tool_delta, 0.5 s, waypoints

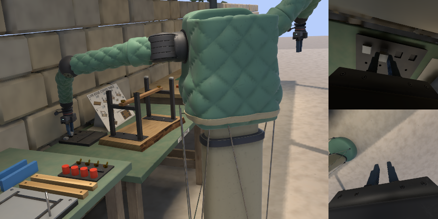R 864 269 2208, 0 100 0, 68 0 73, 22. L -676 718 2137, 0 100 0, 39 0 92, 24. Base. Camera 1491, -2 27 96, 100 6 0

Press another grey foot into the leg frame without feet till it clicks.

R499500500500500500500 L358475361501500555476 B500500500
